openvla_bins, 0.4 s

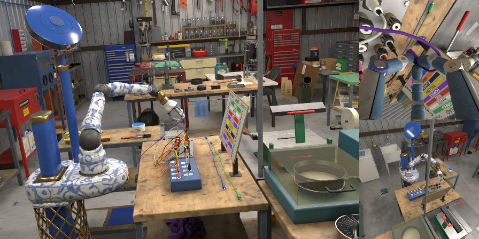R 21 -5 2111, 71 69 15, 71 -68 -20, 8, tips 0 -18 147, 9 1 143, -8 1 143. Base. Camera 1685, -7 -96 -27

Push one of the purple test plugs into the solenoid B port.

140 161 139 128 128 128 14 128 128 128 128 128 128 128 128 128 128 128 128
